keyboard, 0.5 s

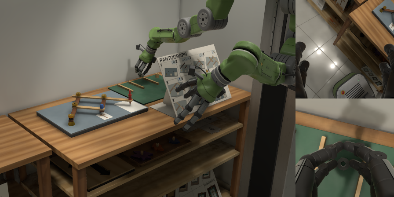R -26 740 2218, -36 90 23, 54 0 84, 0, tips 18 -8 146, 18 5 146, -18 15 147, -18 -21 148. L 119 498 1158, -62 73 29, 8 -31 95, 126, tips 18 74 147, 18 -74 147, -18 -74 147, -18 74 147. Base. Camera 809, 1 38 93, 100 -2 0

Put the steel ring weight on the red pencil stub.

R> r22 thumb 0 -1 0
